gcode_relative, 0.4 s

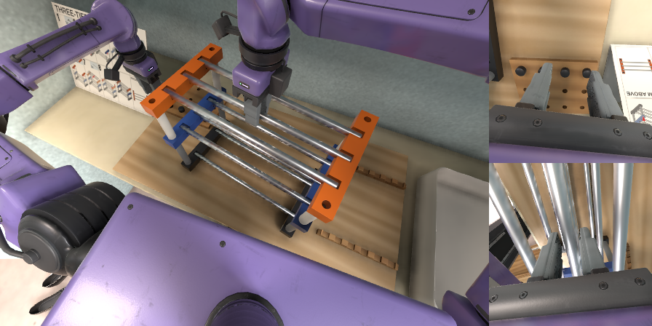R 369 89 322, 0 1 -100, 97 -24 0, 27. L 460 459 175, 0 0 -100, 23 97 0, 49. Base. Head 20 64. Camera 108 21 633, 41 15 -90, 34 -94 0

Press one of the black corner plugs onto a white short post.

T1 G91 G1 X0.0 Y-0.7 Z17.8
T2 G91 G1 X8.3 Y-10.6 Z-10.1 A-0.2 B-1.1 C1.0 S37.7
